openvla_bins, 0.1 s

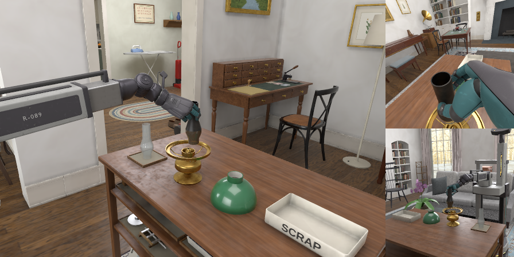R 3 -52 1077, 44 44 78, 79 23 -57, 34, tips 15 18 122, 23 68 122, 6 67 123, -8 28 66, -17 31 57. Base. Camera 1384, 2 -94 -34

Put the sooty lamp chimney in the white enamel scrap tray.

143 131 117 128 131 129 51 128 128 128 128 128 128 128 128 128 128 128 128 128 128 128 128 128 128
